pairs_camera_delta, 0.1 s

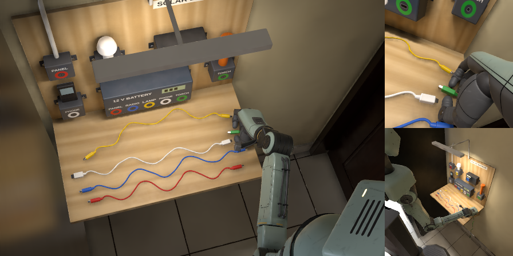R 141 17 1674, -30 37 88, -8 -93 36, 12, tips 22 35 129, 24 78 131, 8 52 90, -14 48 80. Base. Camera 2405, 7 -43 -90

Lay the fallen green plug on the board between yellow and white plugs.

position x=+0 y=+0 z=+0 grip=-7 thumb thumb_x=+0 thumb_y=+5 thumb_z=+0 index index_x=+0 index_y=-5 index_z=+0 middle middle_x=+0 middle_y=+0 middle_z=+0 ring ring_x=+0 ring_y=+0 ring_z=+0 | base forward=+0 left=+0 turn_left=+0.0
